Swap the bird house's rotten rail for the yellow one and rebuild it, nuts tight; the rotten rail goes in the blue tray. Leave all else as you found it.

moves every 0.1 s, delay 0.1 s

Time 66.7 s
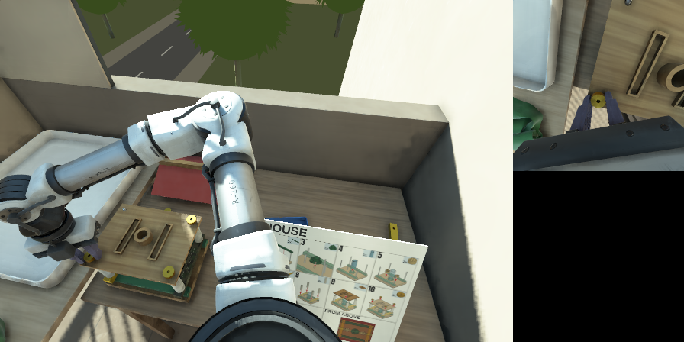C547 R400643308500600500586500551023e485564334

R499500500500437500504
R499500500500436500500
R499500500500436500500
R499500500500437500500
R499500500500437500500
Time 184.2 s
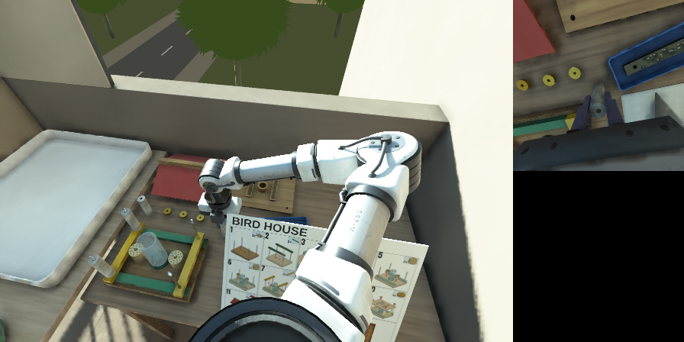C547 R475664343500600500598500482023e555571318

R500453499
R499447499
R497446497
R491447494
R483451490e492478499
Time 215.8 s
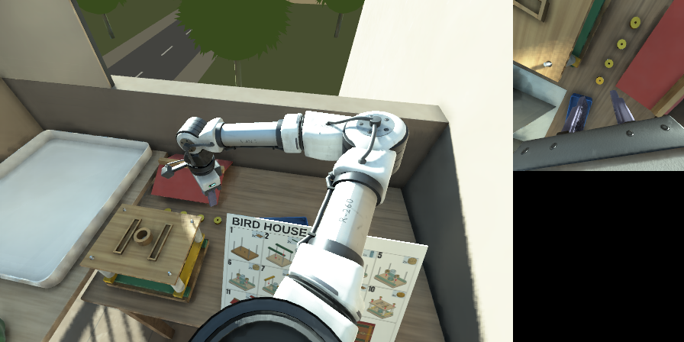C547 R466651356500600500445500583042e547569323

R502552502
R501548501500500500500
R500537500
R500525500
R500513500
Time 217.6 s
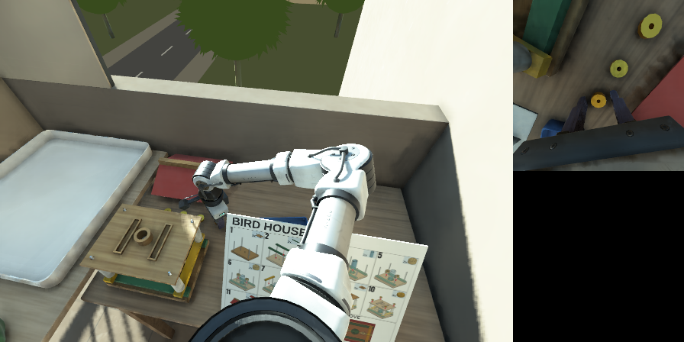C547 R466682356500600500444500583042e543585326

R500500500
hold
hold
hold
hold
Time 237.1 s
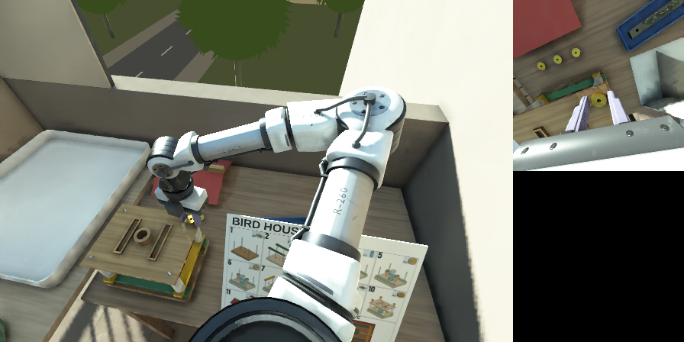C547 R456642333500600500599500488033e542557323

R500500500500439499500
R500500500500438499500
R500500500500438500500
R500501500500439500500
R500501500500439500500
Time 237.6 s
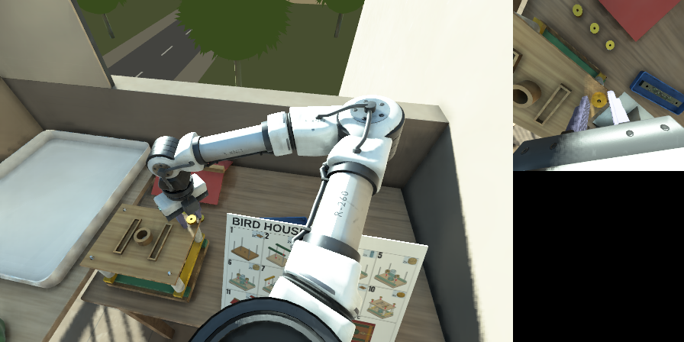C547 R456642333500600500557500582033e543560324

R500500500500439500500
R500499500500439500500
R500500500500439500500
R500500500500439499500
R500500500500439499500
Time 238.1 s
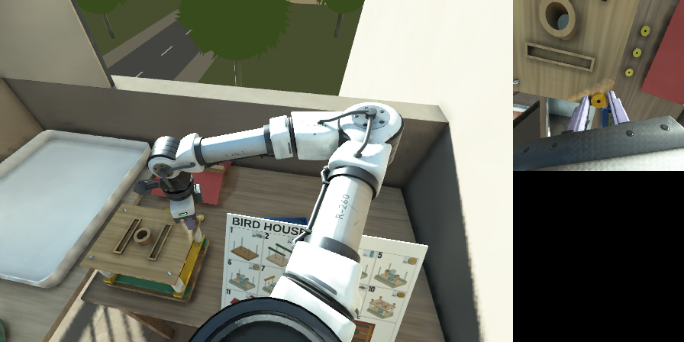C547 R456642333500600500454500589033e544563324

R500500500500438500500
R500500500500438500500
R500500500500439500500
R500500500500439500500
R500500501500439500500
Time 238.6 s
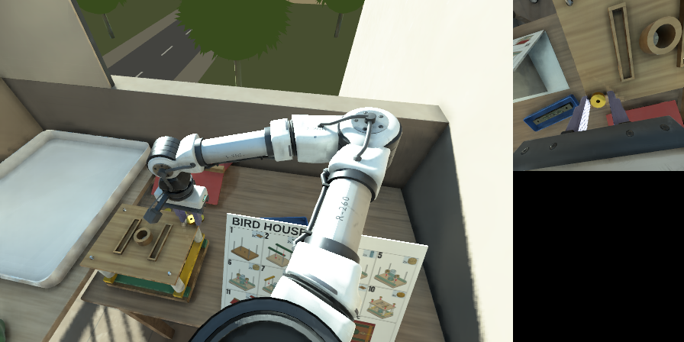C547 R456642333500600500400500500033e544566324

R501500500500439499500
R500500500500439499500e501507501
R500500500500442500480
R500500500500457500500
R501500500500479500500
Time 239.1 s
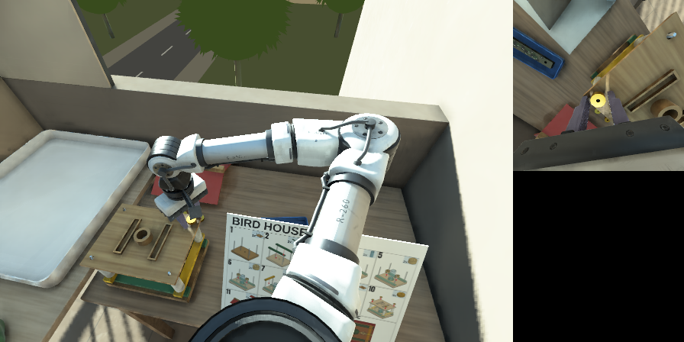C547 R456642333500600500445500417033e545568324

R500500500500513500500
R500500500500542500500
R500500500500556500500
R500500500500559500500
R500500500500560500500
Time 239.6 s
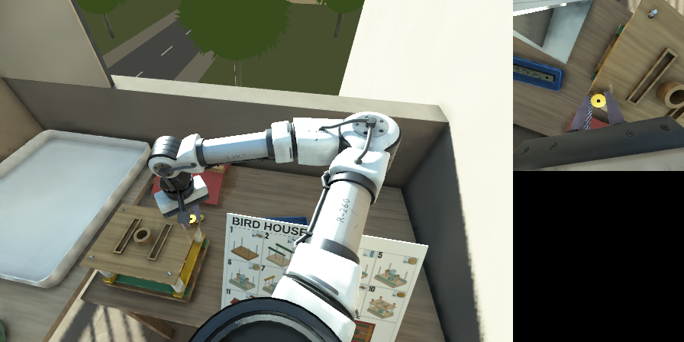C547 R456642333500600500406500466025e545567324

R500500500500560500500
R500500500500560500500
R500500500500560500500
R500500500500560500500e500499500
R499500500500560500500
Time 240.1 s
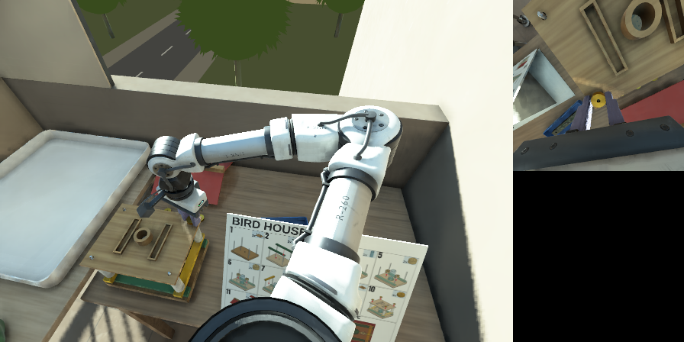C547 R456642333500600500424501566025e544564324

R499500500500560501500
R499500500500560501500
R500500500500560501500
R499500500500559500500
R499500500500559500500
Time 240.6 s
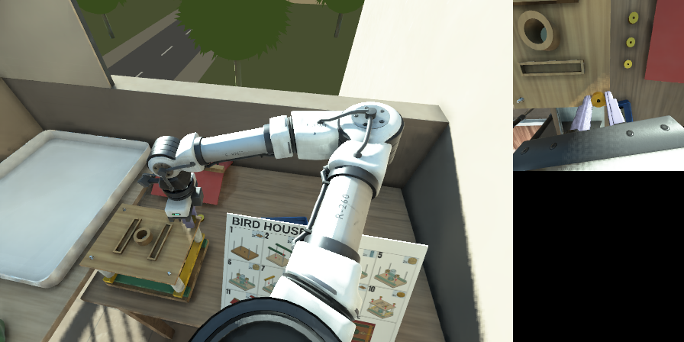C547 R456642333500600499520500598025e543562324

R499500500501560500500
R499500500501560500500
R499500500501557501500
R499500500501542500500
R499500500500525500500
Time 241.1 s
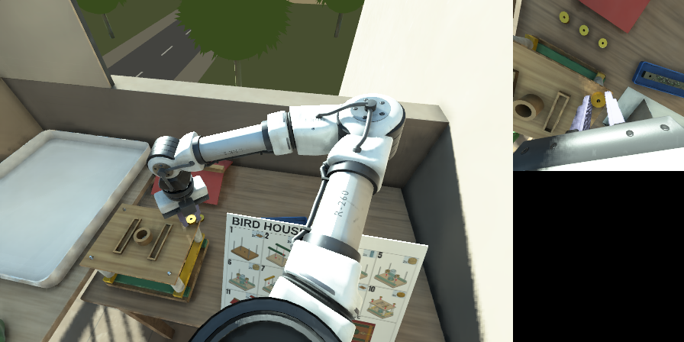C547 R456642333500600500592500540025e542558323

R500500499500511500500
hold
R500500499500501500500
hold
hold
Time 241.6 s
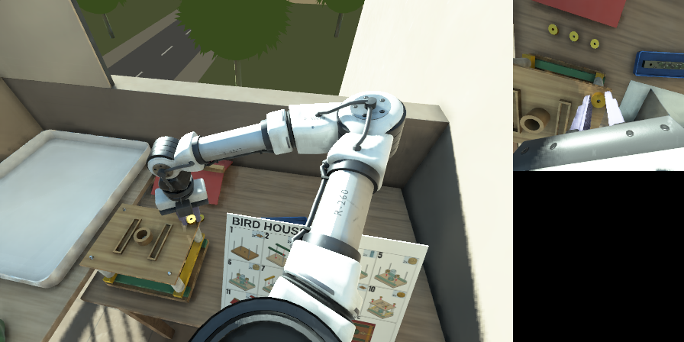C547 R456642333500600500595500530024e542558323

R499500499499511500500
R499500499499522500500e499502501
R499500500500528500500
R499500500500526501500
R499500499500518501500
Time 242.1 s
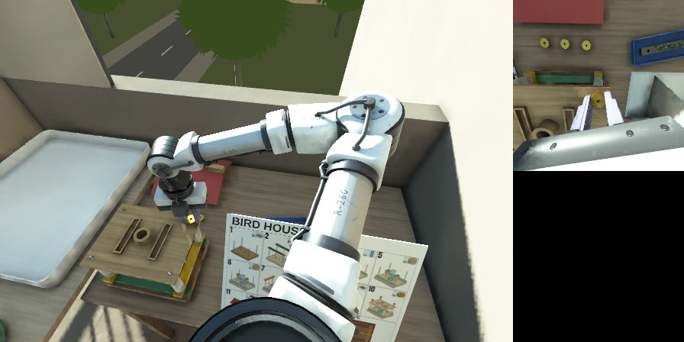C547 R456642333501600500600499497023e542558323

hold
hold
hold
R500500500500500500500
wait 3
R500500500500500500519
hold
hold
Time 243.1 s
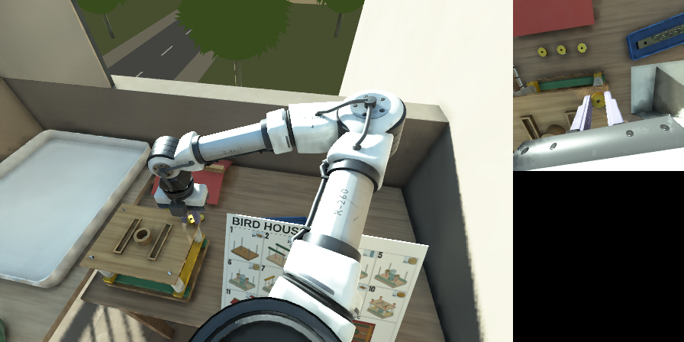C547 R456642333500600500600500491023e542557323

hold
hold
hold
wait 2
R499488500
R499476501500499500500
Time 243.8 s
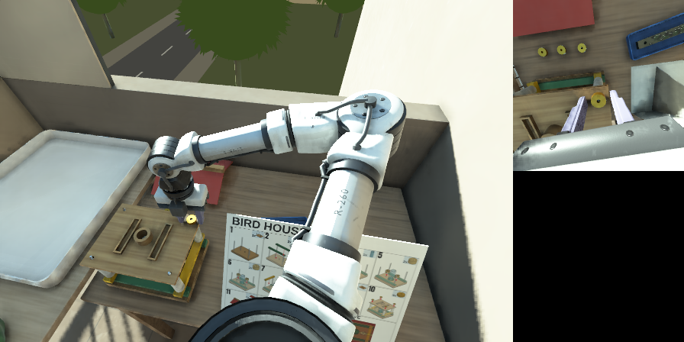C547 R456642333500600500600500491042e542557323

R498473507500490500500
R497480515500479500500
R496491525500466500500
R495501532500457500500
R494509536500451500500
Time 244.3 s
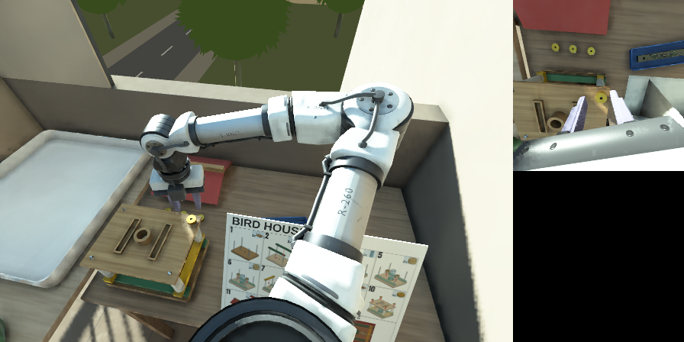C547 R455633341500600500597500526042e541557324

R494515536500450500500
R494527533500454500500
R495540528501461500500
R496551519501474500500
R499557510501487500500
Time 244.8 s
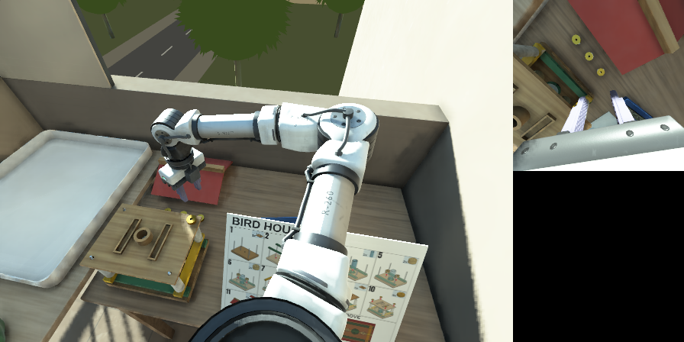C547 R452646357500600500551500586042e535570329

R499557503501495500500
R500553501
R499542500
R500530500
R500515500
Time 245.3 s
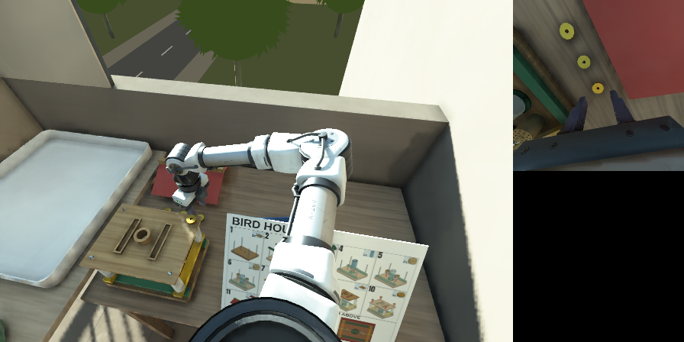C547 R451672358500600500544500590042e532583331

hold
R500500500
hold
hold
R500509499
R499517499499500500500
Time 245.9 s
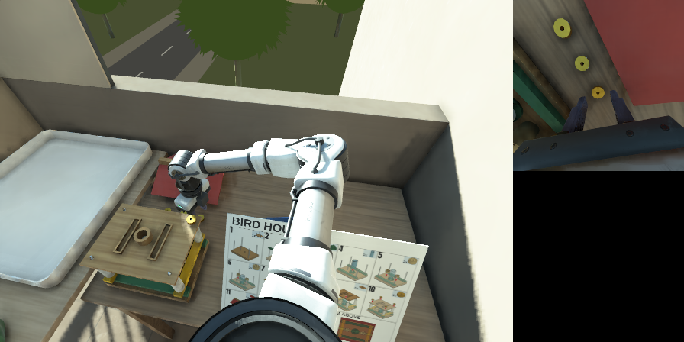C547 R451675359500600501544499590042e532584331

R499520499
R499516500
R500509500
hold
hold
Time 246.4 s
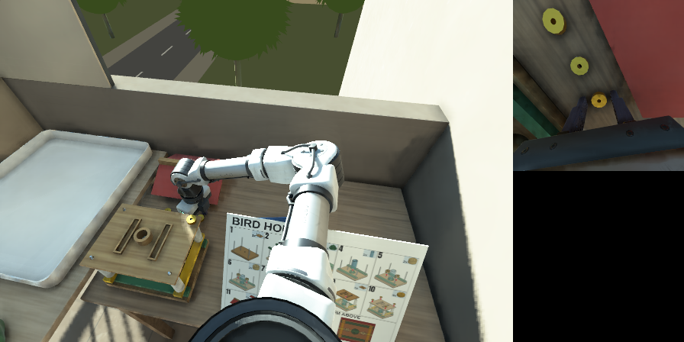C547 R451682358500600500544500590042e530588331

R500500500500500500475
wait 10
R500500500500500500493
R500500500500500500504
hold
hold
hold
hold
R500488500
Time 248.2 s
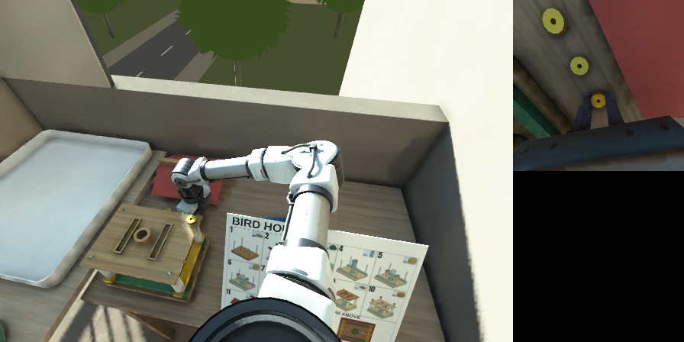C547 R451682358500600499544500590023e530588331

R500474500
R500459501
R500450500
R500443499e510472496
R501442499500499500500
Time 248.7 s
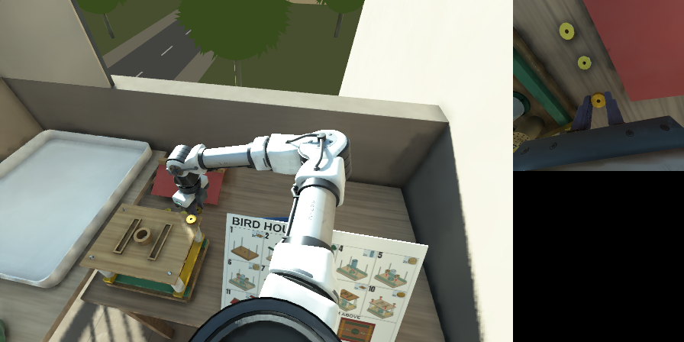C547 R451664358500600500544500590023e534577330

R501443496500493500500
R500445492500485500500
R499455484500474500500
R499467478500463500500
R499482474500455499500
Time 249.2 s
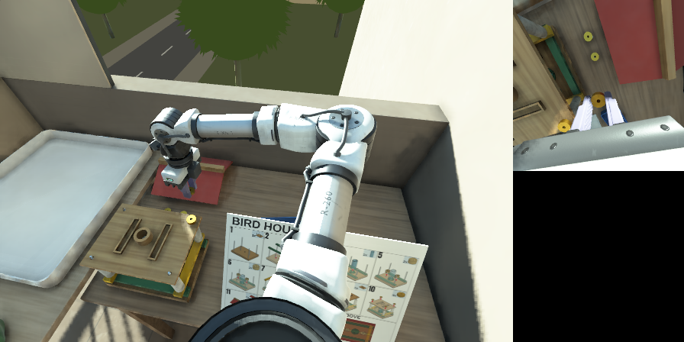C547 R451637354499600500519500598023e538564327

R500492472500451499500
R499499471500450499500
R499500471499450500500
R499500471499450500500
R499500471500450500500
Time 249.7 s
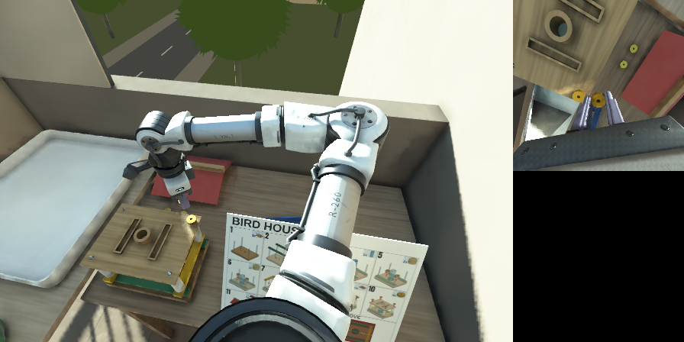C547 R451634339500600500437500578023e540565326

R499500471500450500500
R499500471500450500500
R499500471500449499500
R499500471500449499500
R499500470500450500500
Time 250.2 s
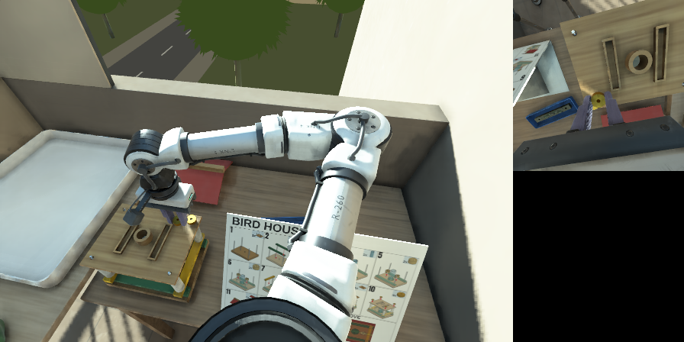C547 R450634324500600500400500499023e540566326

R499500471500450500500
R499500471500450500500
R499500471500450499500e492506504
R499500471500450499500e492508505
R499500472500451500500
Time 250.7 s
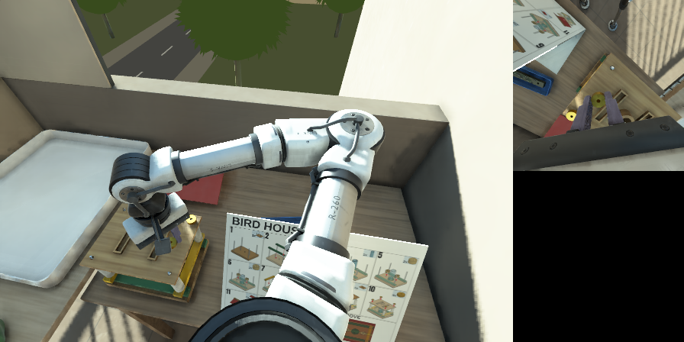C547 R450633309500600500438500422023e538569328

R499501475500457500500
R499503480500465500500
R499509487500478500500
R500514493500488500500
R500511498
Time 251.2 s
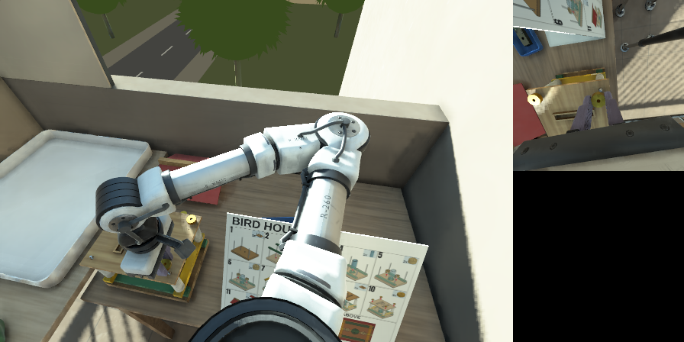C547 R449636299500600500494500400023e534572330

R500504500
hold
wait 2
R501501500
R501502500
R501503500
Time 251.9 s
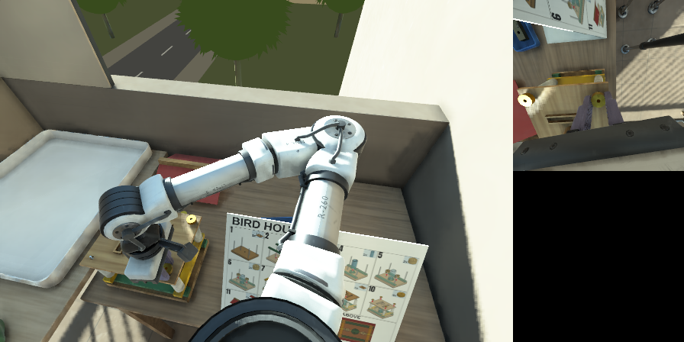C547 R449638299500600500496500400023e535573330

R500503500
R500503500
R500503500
R500504500
R500504500
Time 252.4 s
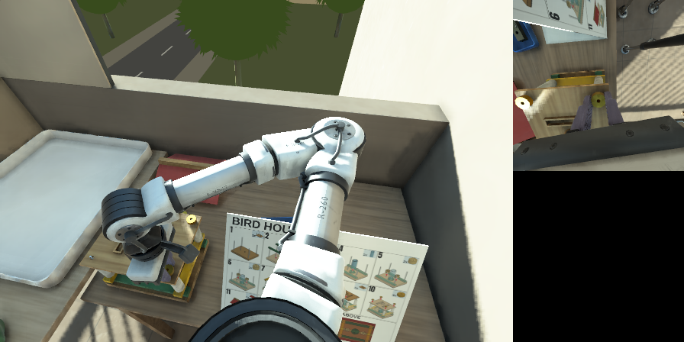C547 R449640299500600500496500400023e535574330

R500504500
R500504500
hold
hold
R500501501500524500500
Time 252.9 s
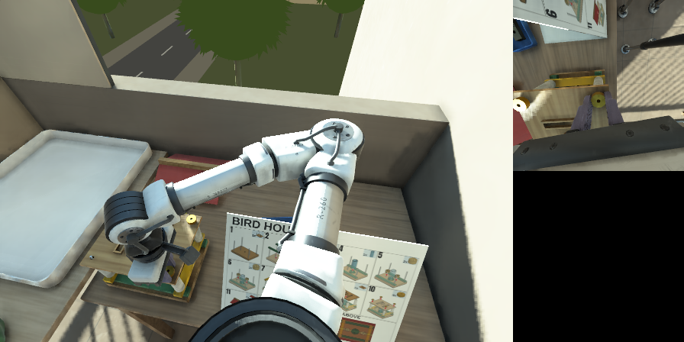C547 R449641299499600500496500400023e534574330

R500501500500548500500
R500501500500560500500
R500501500499561500500e499503500
R500501500499562500500
R500501500500562500500
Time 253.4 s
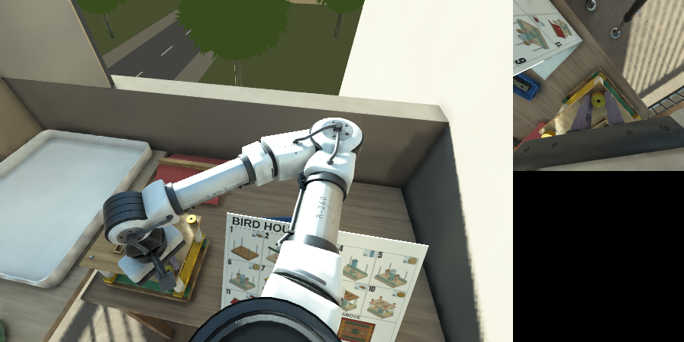C547 R449641299500600500423500437023e534574330

R500501500500562501500e502504500
R500501500500562501500
R500501500500562501500
R500501500500561501500
R500501501500561501500
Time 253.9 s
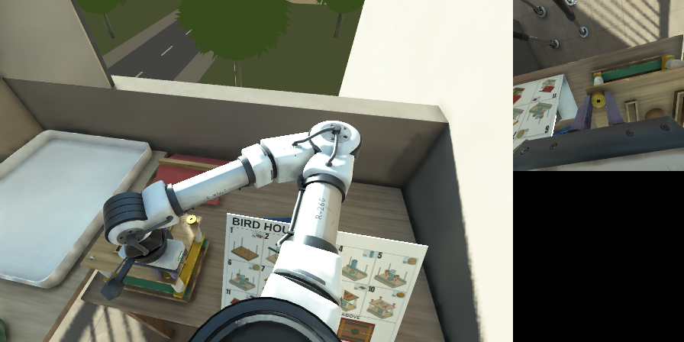C547 R449642299500600500408500540023e534576330

R500501501500561501500
R500501501500562501500e500505499
R500501501500562501500
R500501501500562501500
R500501501500561501500
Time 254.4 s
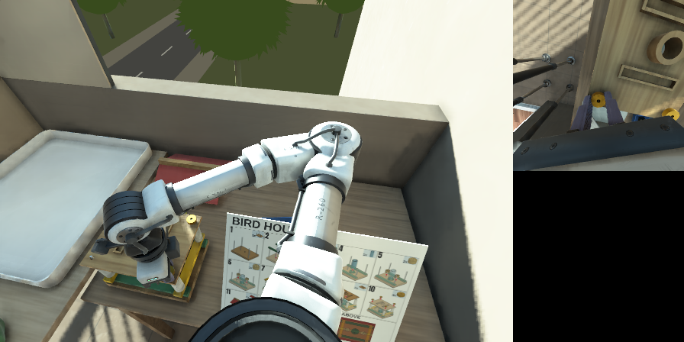C547 R449641299500600499492501600023e534576330

R500501501500561500500e500504500
R500501501500561500500
R500501501500562500500
R500501501500562500500
R500501501500561501500e500504499
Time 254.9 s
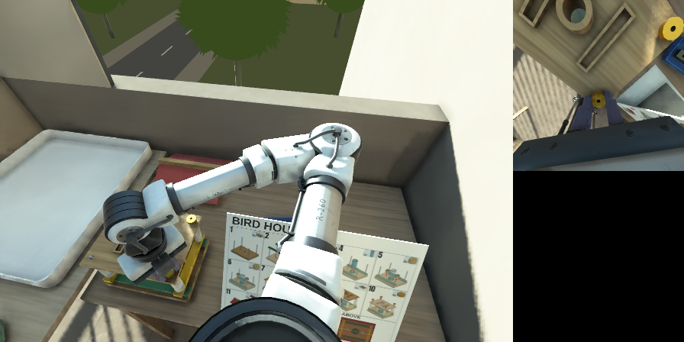C547 R449641299500600499585500553023e534577330

R500501501500561501500
R500501501500561501500
R500501501500559500510
R500501501500543500500
R500501501500521500500
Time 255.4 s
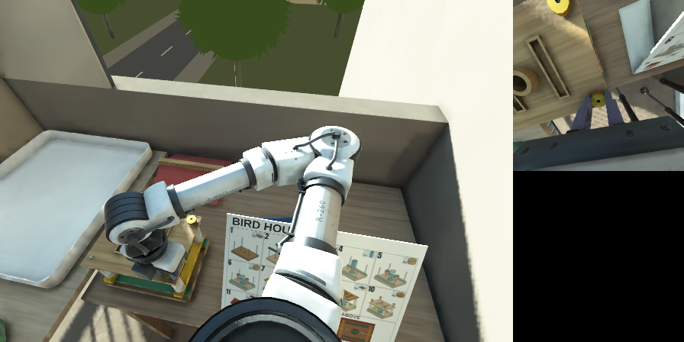C547 R449642299500600499589499454023e534578330

R500501501500487500500e502503500
R500500500500457500500
R500499500500442500500
R500500500501439500500
R500500500500439500500e501499500
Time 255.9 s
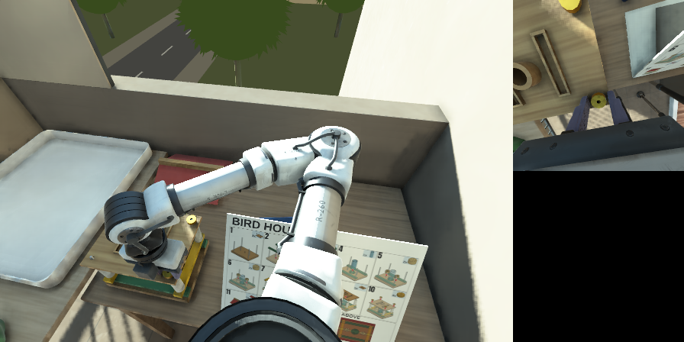C547 R449642299500600499600500501033e534578330

R500500500500438500500
R500500500500438500500
R500500500500439500500e500499499
R500499500500439500500
R500500500500439500500
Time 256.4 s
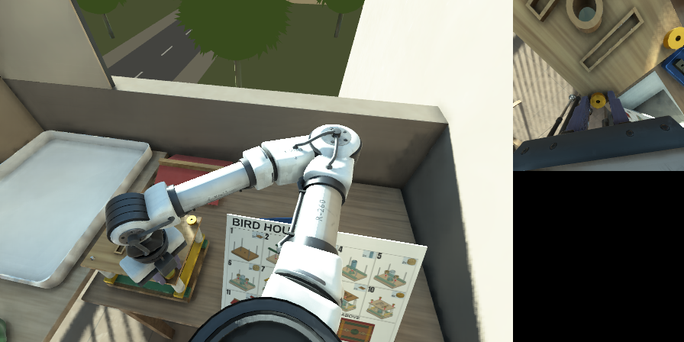C547 R449641299500600499545500589033e534576330

R500499500501439500500
R500500499500439500500
R500500500500438499500
R500500500500438499500
R500500500500439500500
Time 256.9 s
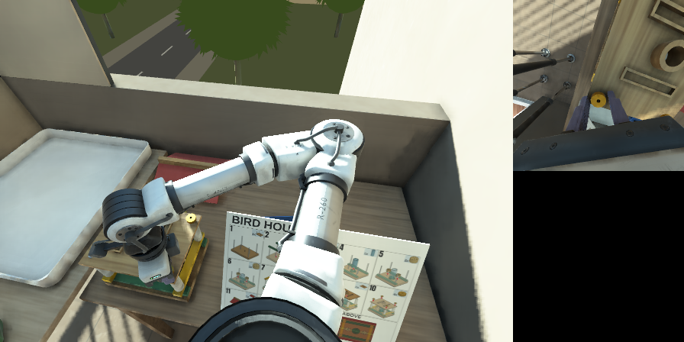C547 R449640299500600500442500582033e534574330

R500500500500439500500
R500500500500439500500
R500500500500439500500
R500500500500439500500
R500500500500438500500
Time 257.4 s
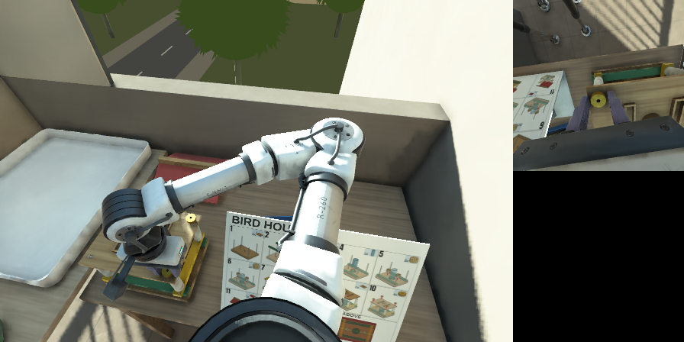C547 R449640299500600499401500487033e534574330

R500500500501438500500
R500500500501439500500
R500500500500439499500
R500500500500442499484
R500500500500457500500
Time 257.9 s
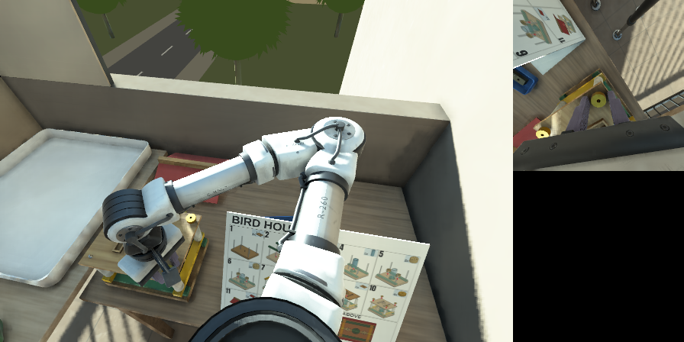C547 R449640299500600499465499406033e534573330

R500500500500475500500
R500500500500490500500
hold
hold
R500500501500500500491
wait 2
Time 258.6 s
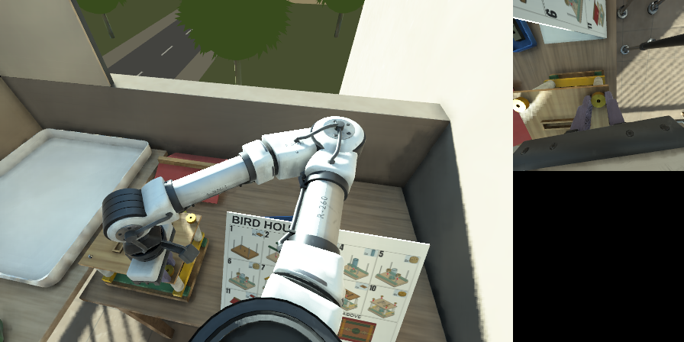C547 R449640299500600499497499400025e534573330

R500500501500524500500
R500500500500548500500
R500500500500561500500
R500500501500562500500e499500500
R500500501500561500500
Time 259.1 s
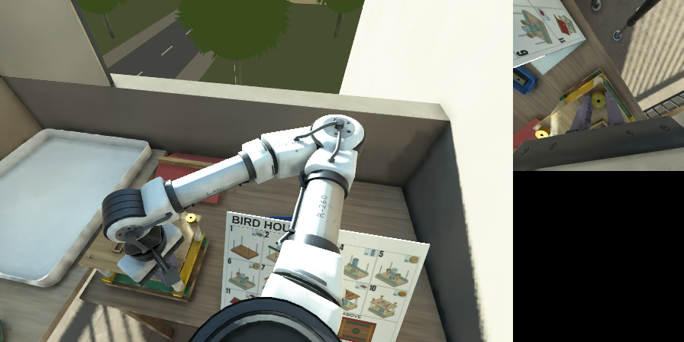C547 R449640299500600499429500429025e534572330

R500500501500561500500
R500500501500561500500
R500500501500562501500
R500500501500562501500e501501499
R500500501500561501500
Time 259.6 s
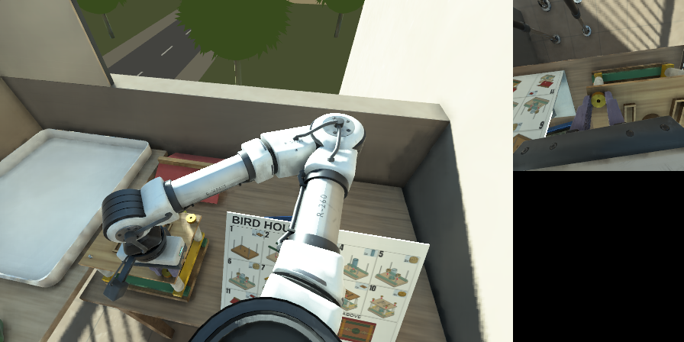C547 R449640299500600499405500530025e534572330

R500500501500561501500
R500500501500561500500
R500500501500562500500e500500500
R500500501500562500500
R500500500500561500500
